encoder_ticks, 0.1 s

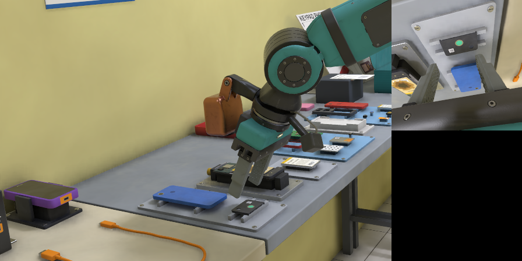R joints -11 -10 123 -14 44 31, 609 65 53, 41 -9 -91, 22 98 0, 56. Base. Camera 320 903 367, 39 -89 -24, -92 -39 -9
1928,1934,3452,1893,2550,2401,56,0,0,2048

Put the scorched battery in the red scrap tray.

1966,1930,3438,1917,2559,2345,56,0,0,2048
